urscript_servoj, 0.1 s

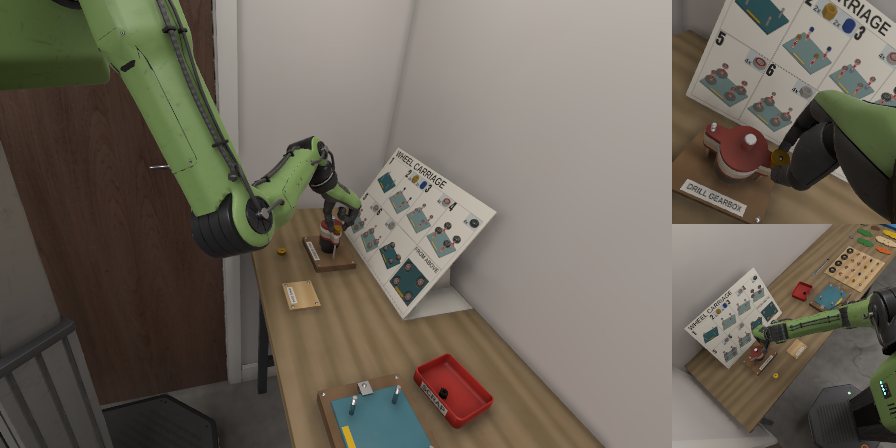R joints -7 30 109 -76 62, 437 -366 115, 6 5 -100, 65 -76 0, 9, tips 13 30 124, 15 63 125, 7 45 63, -10 43 56. Torso joints 902. Base. Camera -287 -607 533, 83 28 -47, 38 -92 12
servoj([-0.1208, 0.5149, 1.8948, -1.3348, 1.0756])
rq_move(231)
set_thumb([0.013, 0.030, 0.124])
set_index([0.015, 0.063, 0.125])
set_middle([0.007, 0.045, 0.063])
set_ring([-0.010, 0.043, 0.056])
set_torso([0.902])
set_base([0.000, 0.000, 0.0000])

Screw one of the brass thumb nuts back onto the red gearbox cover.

servoj([-0.1199, 0.5151, 1.8942, -1.3369, 1.0770])
rq_move(224)
set_thumb([0.012, 0.027, 0.125])
set_index([0.015, 0.065, 0.125])
set_base([0.000, 0.000, 0.0003])
